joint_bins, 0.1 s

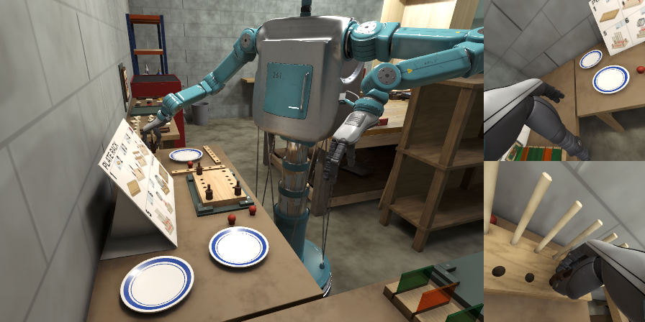R joints 5 51 -17 94 13 -71 77, 418 -500 79, 0 0 -100, 58 -81 0, 14, tips 15 32 124, 24 60 126, 6 61 125. L joints 56 88 -72 128 47 -51 55, 401 369 243, 0 0 -100, -100 0 0, 96, tips 15 12 123, 21 -106 124, 4 -106 125. Torso joints 425. Base. Camera 1000 613 516, -67 -63 -39, -69 72 1

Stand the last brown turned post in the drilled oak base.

127 132 130 137 132 121 129 0 128 128 128 128 128 128 128 128 128 128 128 128 128 128 128 128 255 128 128 128 128 128 128 128 128 128 128 128 128 128
